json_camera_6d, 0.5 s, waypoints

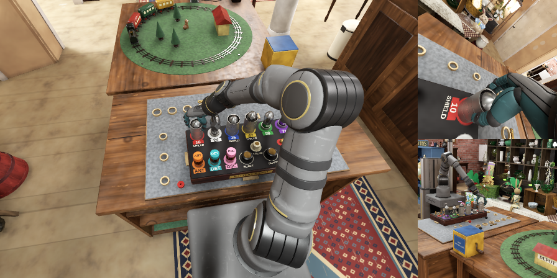R -48 -48 759, 0 55 83, -93 -30 20, 41, tips 13 12 105, 18 65 105, 4 65 105. Base. Head -9 56. Camera 726, 0 -56 -83
{"arm": {"position": [-0.048, -0.048, 0.759], "rotation": [-0.361, 0.777, -0.515, -0.933, -0.304, 0.195], "gripper": 0.041, "thumb": [0.013, 0.012, 0.105], "index": [0.018, 0.065, 0.105], "middle": [0.004, 0.065, 0.105]}, "base": [0.000, 0.000, 0.000], "head": [-0.150, 0.980]}

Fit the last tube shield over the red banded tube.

{"arm": {"position": [-0.047, -0.048, 0.758], "rotation": [-0.360, 0.776, -0.518, -0.933, -0.301, 0.198], "gripper": 0.044, "thumb": [0.013, 0.009, 0.105], "index": [0.018, 0.066, 0.105], "middle": [0.004, 0.066, 0.105]}, "base": [0.000, 0.000, 0.000], "head": [-0.150, 0.980]}
